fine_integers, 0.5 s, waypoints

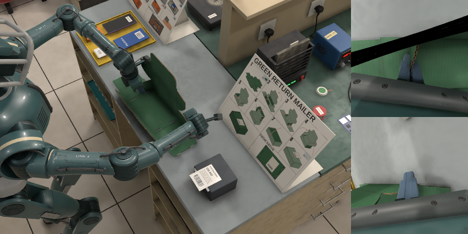R 655 -161 898, 20 55 -81, 19 -83 -52, 0. L 525 92 877, 28 -1 -96, 0 -100 1, 2. Base. Camera 247 -1022 2278, 21 54 -82, 93 -38 -1
65541,-16077,89847,-25415,-1735,-3299,0,52454,9202,87691,31009,-41,4446,231,0,0,0

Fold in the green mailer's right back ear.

59754,-14320,89293,-24982,-1556,-3414,0,52378,9527,86421,31123,-35,4189,0,-2,2,0
